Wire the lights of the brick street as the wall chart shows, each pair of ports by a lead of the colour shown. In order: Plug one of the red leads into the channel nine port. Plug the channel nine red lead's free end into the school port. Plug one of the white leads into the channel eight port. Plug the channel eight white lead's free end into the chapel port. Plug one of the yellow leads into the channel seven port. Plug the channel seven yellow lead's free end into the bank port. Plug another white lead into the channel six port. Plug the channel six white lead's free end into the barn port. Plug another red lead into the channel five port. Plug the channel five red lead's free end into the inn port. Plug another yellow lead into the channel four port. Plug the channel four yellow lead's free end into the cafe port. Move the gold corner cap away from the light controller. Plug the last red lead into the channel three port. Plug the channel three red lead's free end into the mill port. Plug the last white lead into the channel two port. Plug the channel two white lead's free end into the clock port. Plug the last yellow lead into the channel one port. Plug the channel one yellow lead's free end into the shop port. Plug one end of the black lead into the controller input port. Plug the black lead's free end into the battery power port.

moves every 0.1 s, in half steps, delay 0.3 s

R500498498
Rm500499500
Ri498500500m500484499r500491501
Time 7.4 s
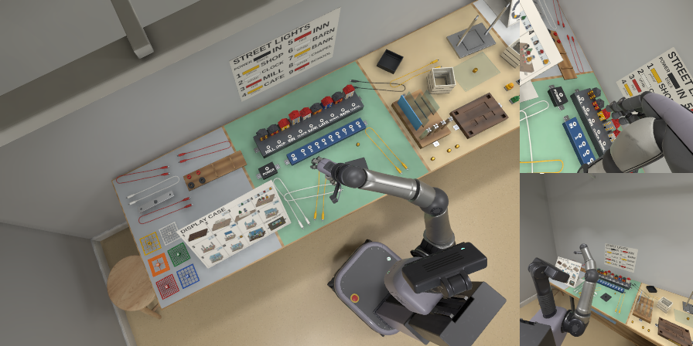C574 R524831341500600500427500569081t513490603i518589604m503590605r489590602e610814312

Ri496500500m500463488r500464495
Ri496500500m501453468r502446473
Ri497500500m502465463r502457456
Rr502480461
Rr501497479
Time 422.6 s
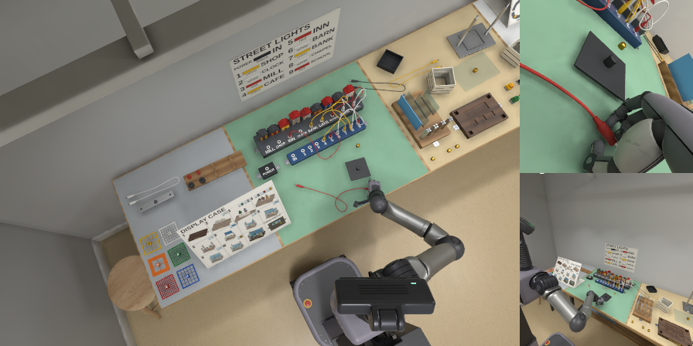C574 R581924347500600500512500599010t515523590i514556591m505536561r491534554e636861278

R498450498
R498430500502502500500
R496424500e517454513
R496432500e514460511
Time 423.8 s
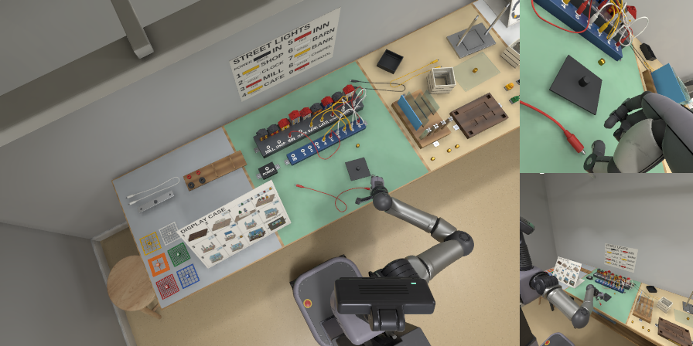C574 R581907347500600501513499599010t514523590i514556591m505536562r491534555e640850281

B501498517
B503497531
B504495545
B505494556
B505493564
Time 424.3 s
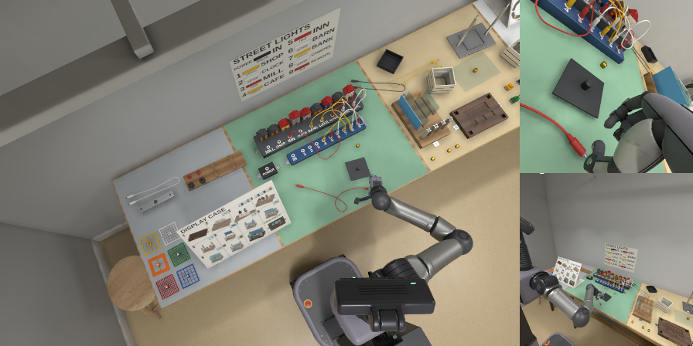C574 R578907347500600501511499599010t514523590i514556591m505536562r491534555e639850283

B506492570
B506492574
B506492573
B506492569
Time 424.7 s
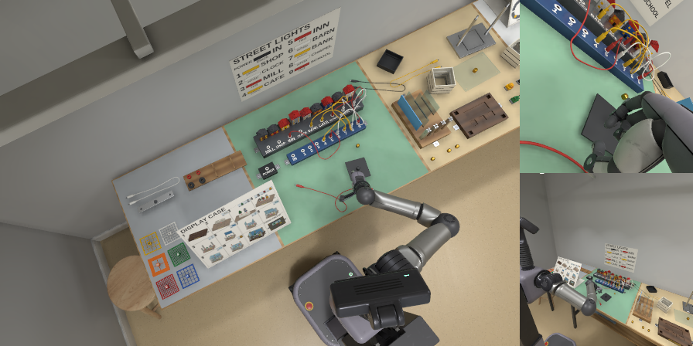C574 R559907353500600501495499600010t514523590i514556591m505536562r491534555e629850299

B506493563
B505494554
B503495543
B502497530
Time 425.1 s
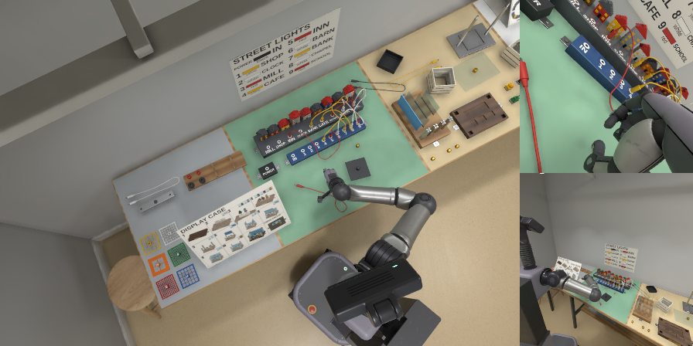C574 R531907355500600501473500596010t514523590i514556591m505536562r491534555e611850317

B501499515
hold
hold
hold
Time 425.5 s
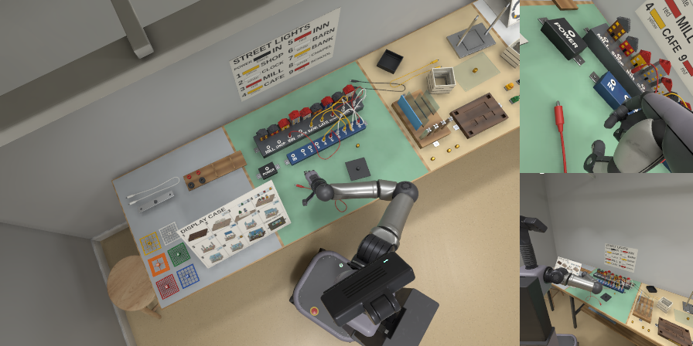C574 R515907353500600500461500592010t514523590i514556591m505536562r491534555e598850327

hold
hold
hold
Re497472514
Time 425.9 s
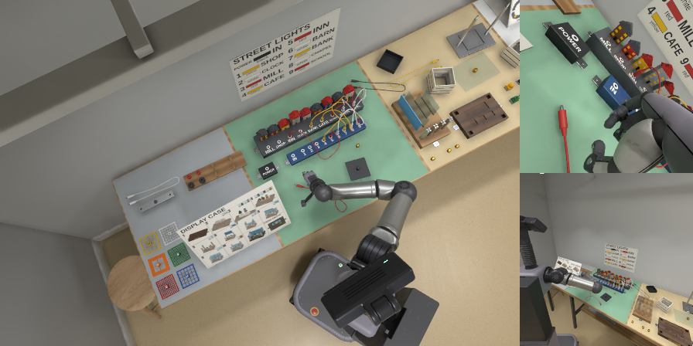C574 R513907353500600500460499592010t514523590i514556591m505536562r491534555e598850327

Re489450526
Re487434531
Re485440527
hold
hold
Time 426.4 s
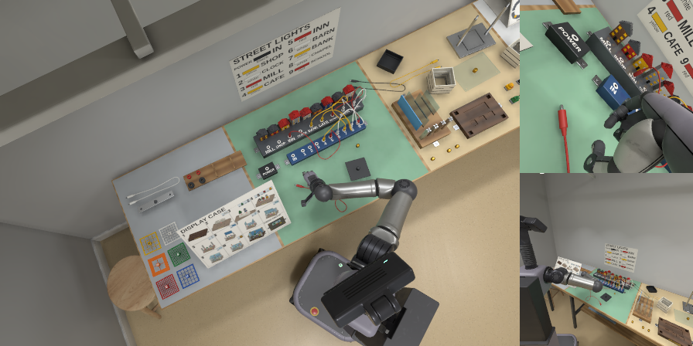C574 R513907353500600500460499592010t514523590i514556591m505536562r491534555e597847329

hold
hold
hold
R498500498498504506500
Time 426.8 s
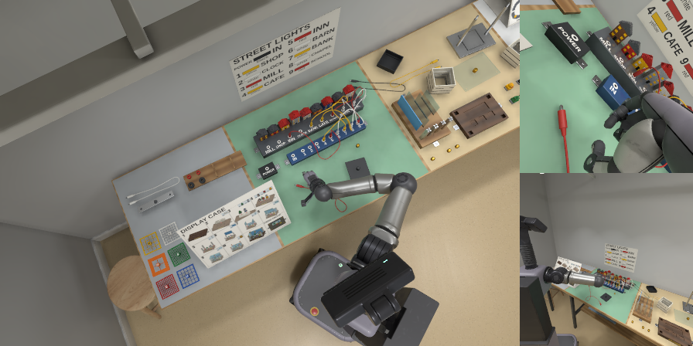C574 R513907353500600501460499592010t514523590i514556591m505536562r491534555e595840332

R500504498495510514500e508488498
R500508496491518530500e516486493
R500512494486526543500e527496483
R500516494483534555500e546530462
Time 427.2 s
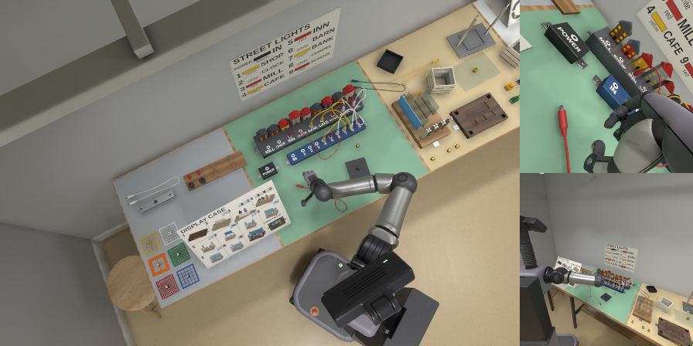C574 R513907353498600500461499592010t514523590i514556591m505536562r491534555e595839332

R502518494485542563500e561570435
R506522496489548564500e560602415
R506524494495554558500e545618402
R502526492500558542500e518622407
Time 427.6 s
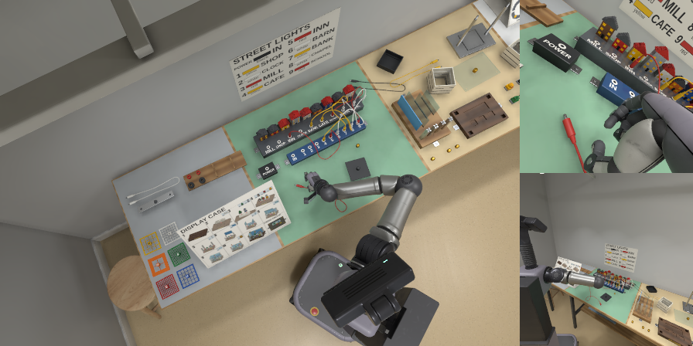C574 R512909352473596494476499597010t514523590i514556591m505536562r491534555e599839330

R498526490503560528500e492616418
R496522490501552514500e477594441
R496516492502538506500e474566461
R496510494500522502500
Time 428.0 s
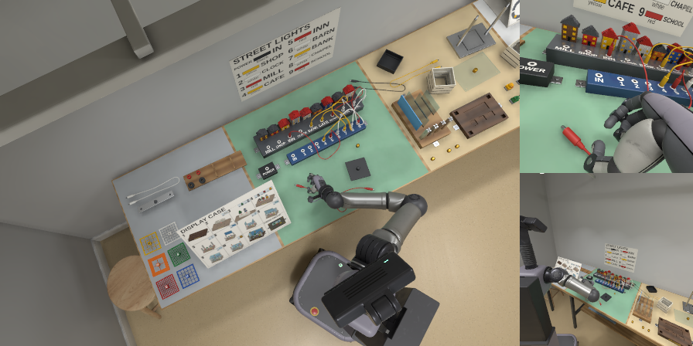C574 R512913352445583504507500600010t514523590i514556591m505536562r491534555e607857316

hold
R498500498500504500500
hold
hold
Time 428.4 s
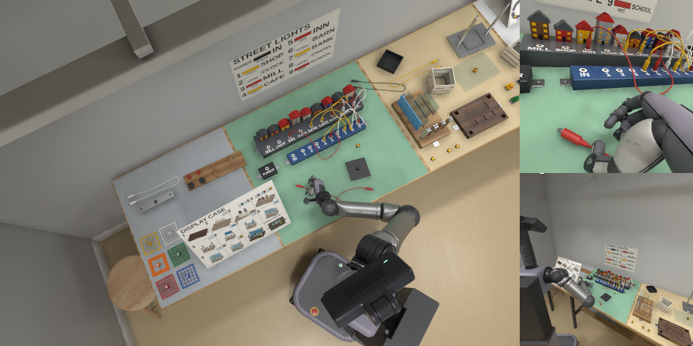C574 R512916351443581516527500596010t514523590i514556591m505536562r491534555e604869308

hold
R492506502
R482512503
R468522509
R457530510
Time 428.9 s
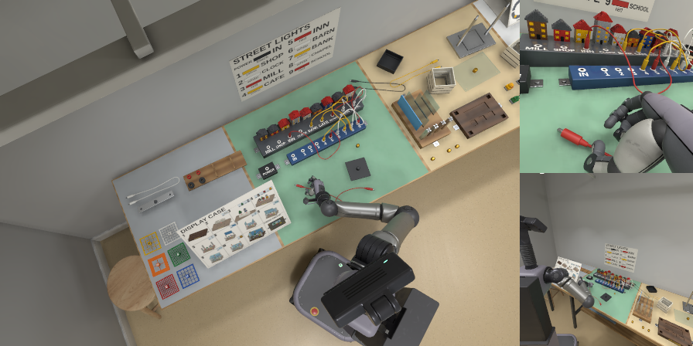C574 R512916351444581517528500596010t514523590i514556591m505536562r491534555e603870307

R460534508
R468534507e466520504
R480528503e478508509
R490520502e487498513
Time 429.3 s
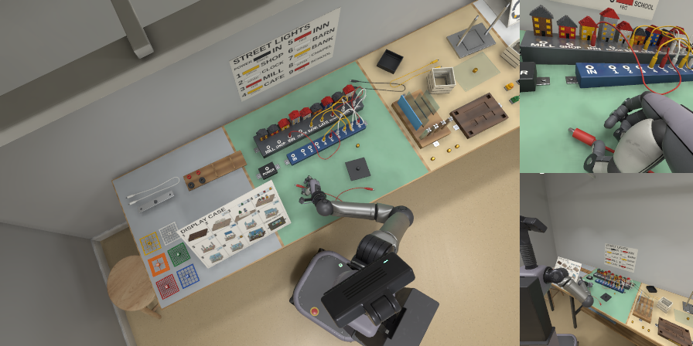C574 R508919352444581517528500596010t514523590i514556591m505536562r491534555e599873308

Re493496512
R498506500
hold
Rt500504500i500496500
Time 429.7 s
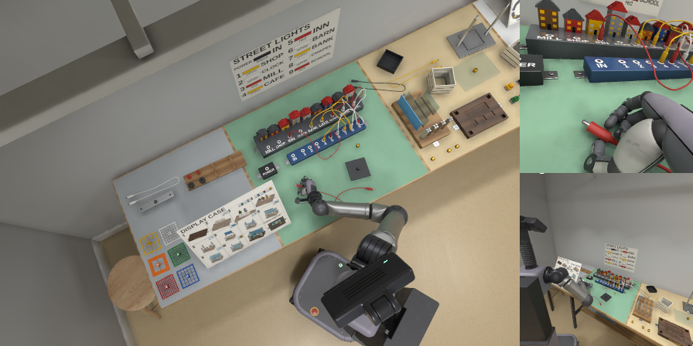C574 R504924353444581517528500596010t514523590i514556591m505536562r491534555e595876309

Rt500505500
Ri500495500
Ri501495500
Ri501495500
